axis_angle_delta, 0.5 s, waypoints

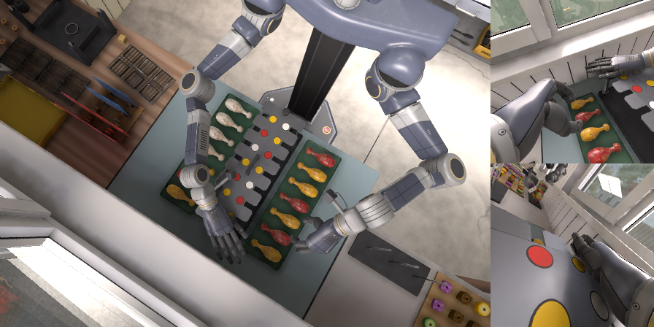R 684 41 105, 26 36 -90, 45 78 44, 30, tips 55 104 74, 27 143 97, 4 153 102, -18 145 98, -40 122 85. L 563 219 223, 0 -41 -91, -100 0 0, 45, tips 15 -17 124, 24 -77 125, 6 -76 125, -10 -41 66, -22 -40 59. Base. Camera 648 85 1135, -18 -12 -98, -52 85 0

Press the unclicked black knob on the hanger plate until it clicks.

right position: -0.1 0.2 -0.5; rotation: 0.92 0.27 0.27 2.9; gripper: 2.9; thumb: 0.0 0.0 0.0; middle: 0.0 0.0 0.0; ring: 0.0 0.0 0.0; little: 0.0 0.0 0.0
left position: 0.5 0.0 -0.3; rotation: -0.02 1.00 0.01 0.2; gripper: 4.5; thumb: 0.0 0.1 0.0; index: 0.0 0.0 0.0; middle: 0.0 0.1 0.0; ring: 0.0 0.0 -0.1; little: 0.0 0.0 -0.1
